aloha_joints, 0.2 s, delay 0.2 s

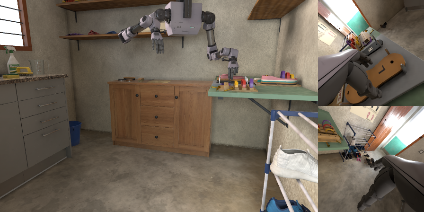R joints 0 59 127 -135 77 -148, 412 -311 1102, 0 0 -100, 100 0 0, 96, tips 15 -12 123, 26 105 124, 5 106 125, -16 106 122, -40 102 103. L joints -20 18 121 30 -63 -24, 362 285 904, 3 2 -100, -86 51 -2, 79, tips 15 0 124, 25 -94 126, 5 -94 126, -11 -40 66, -27 -38 59. Torso joints 588. Base. Camera 1883 -654 1049, -95 22 -22, 22 97 0
[-0.354, 0.308, 2.105, 0.520, -1.104, -0.423, 0.83, 0.015, 0.000, 0.124, 0.025, -0.094, 0.126, 0.005, -0.094, 0.126, -0.011, -0.040, 0.066, -0.027, -0.038, 0.059, -0.001, 1.034, 2.223, -2.360, 1.337, -2.576, 1.00, 0.015, -0.012, 0.123, 0.026, 0.105, 0.124, 0.005, 0.106, 0.125, -0.016, 0.106, 0.122, -0.040, 0.102, 0.103, 0.588, 0.000, 0.000, 0.000]

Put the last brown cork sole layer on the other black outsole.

[-0.399, 0.606, 2.150, 0.679, -1.010, -0.244, 0.83, 0.015, 0.000, 0.125, 0.025, -0.094, 0.126, 0.005, -0.094, 0.126, -0.011, -0.041, 0.066, -0.027, -0.038, 0.059, -0.002, 1.035, 2.223, -2.359, 1.337, -2.575, 1.00, 0.015, -0.012, 0.123, 0.026, 0.105, 0.124, 0.005, 0.106, 0.125, -0.016, 0.106, 0.122, -0.040, 0.102, 0.103, 0.588, 0.000, 0.000, 0.000]
